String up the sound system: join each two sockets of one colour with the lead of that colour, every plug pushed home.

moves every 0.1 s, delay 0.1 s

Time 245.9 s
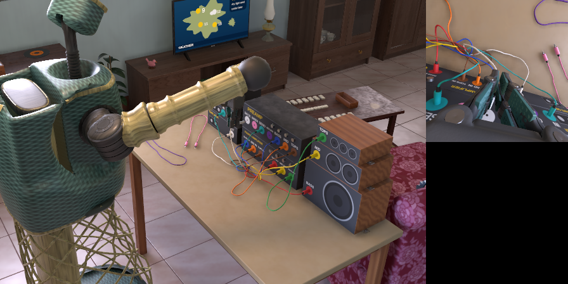C531 R525790776500600500444500583006e536683668

R504499502500499500500
R504499503
R504499504
hold
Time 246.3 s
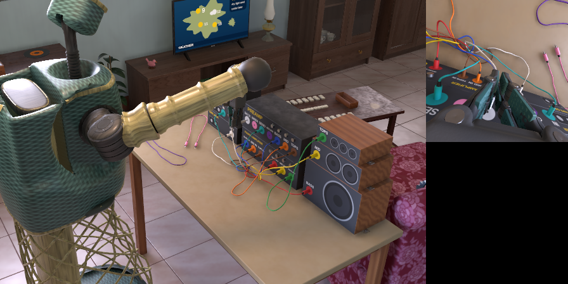C531 R527789777500600500441500581006e537684668

R502500501
hold
hold
R504500503
R507500505e499500503
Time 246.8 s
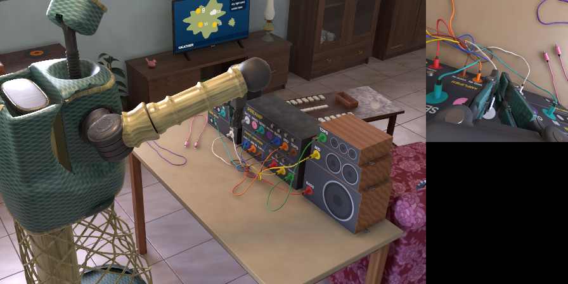C531 R527789777500600500441500581006e537684668

R509499506e499500504
R509499506e499500503
hold
hold
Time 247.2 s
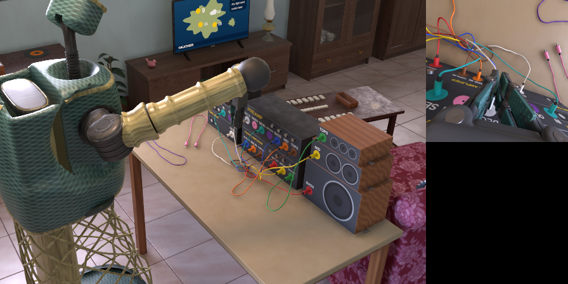C531 R529789779499600499441500581006e536684670

hold
R506499504
hold
R503500502
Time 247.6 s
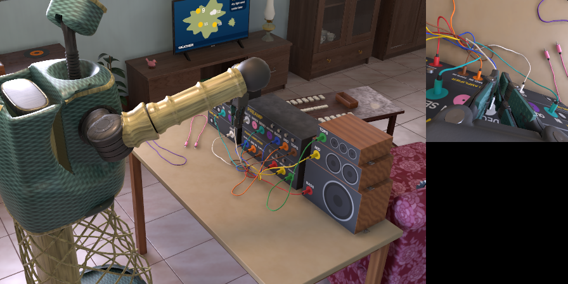C531 R529789779499600499441500581006e536684670

R500500500501500499524
R500500499501500499500
hold
R499499500
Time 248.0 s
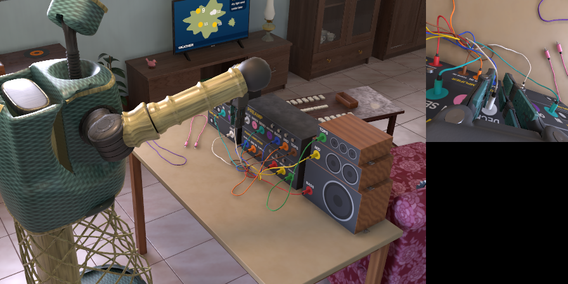C531 R530790779500600500441500581029e536684669

R498497500
R494487500500498500500
R486475500500495500500
R469470503500490500500
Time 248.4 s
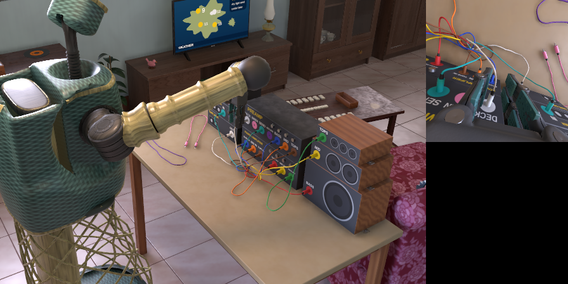C531 R528786779500600500440500580030e536683669

R454473507500485500500
R445484512500482500500
R441496514499480500500
R439504516499478501500e488498531
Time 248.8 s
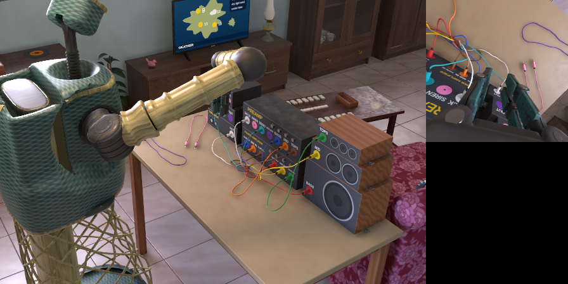C531 R507776782500600500423500564030e533676671

R440510516500477501500
R441515516500476500500
R442519516500475500500
R443522516500474501500
